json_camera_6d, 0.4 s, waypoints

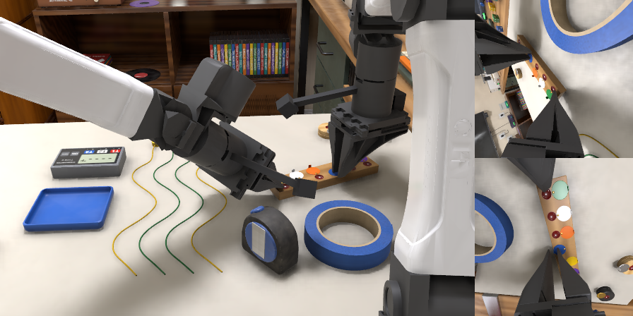R 157 15 722, 2 85 52, -38 -48 79, 13. L 60 39 699, 45 24 86, -52 85 3, 0. Camera 419, -2 -86 -52
{"right": {"position": [0.157, 0.015, 0.722], "rotation": [-0.925, 0.214, -0.314, -0.379, -0.476, 0.794], "gripper": 0.013}, "left": {"position": [0.060, 0.039, 0.699], "rotation": [0.724, 0.465, -0.510, -0.523, 0.852, 0.035], "gripper": 0.000}}

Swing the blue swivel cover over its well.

{"right": {"position": [0.156, -0.003, 0.711], "rotation": [-0.925, 0.215, -0.313, -0.379, -0.479, 0.792], "gripper": 0.013}, "left": {"position": [0.060, 0.037, 0.698], "rotation": [0.725, 0.463, -0.510, -0.520, 0.853, 0.036], "gripper": 0.000}}
